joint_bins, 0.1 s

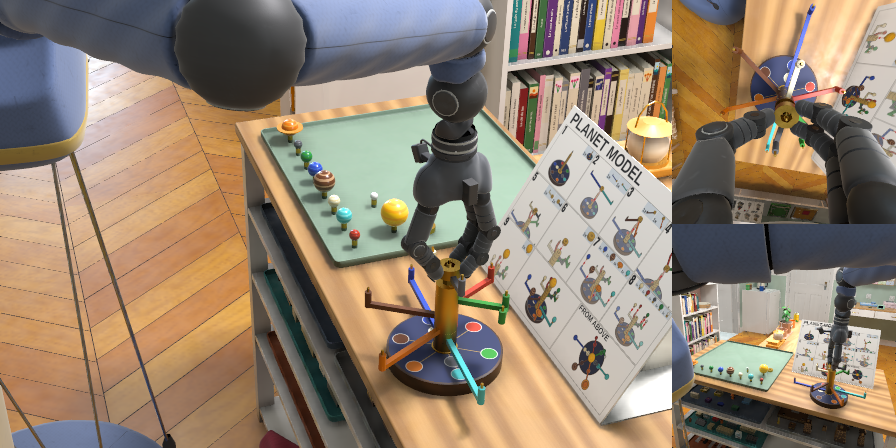R joints 108 62 -120 115 -73 2 123, 655 -430 172, 1 2 -100, 95 30 2, 20, tips 0 -22 176, 15 23 178, -15 19 177. Torso joints 773. Base. Camera 273 -1669 1047, 15 83 -53, 98 -18 -1

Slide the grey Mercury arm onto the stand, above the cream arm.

129 127 125 128 130 127 126 9 128 128 128 128 128 128 128 128 128 128 128 128 128
